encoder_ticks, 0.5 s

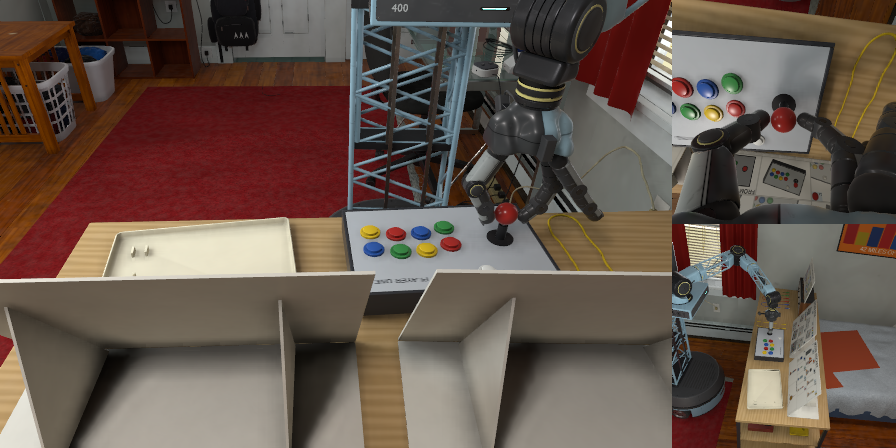R joints -58 81 -77 109 85 75 -146, 683 90 105, 0 -1 -100, -13 99 -1, 37, tips 0 -32 176, 30 125 157, 0 29 178, -30 121 160. Torso joints 584. Camera 1319 -152 537, -81 -3 -59, -4 100 0
1385,2972,1170,3284,3019,2898,387,37,0,-32,176,30,125,157,0,29,178,-30,121,160,584

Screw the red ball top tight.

1383,2984,1159,3283,3027,2913,782,14,0,-15,172,30,119,162,0,3,170,-30,119,161,584
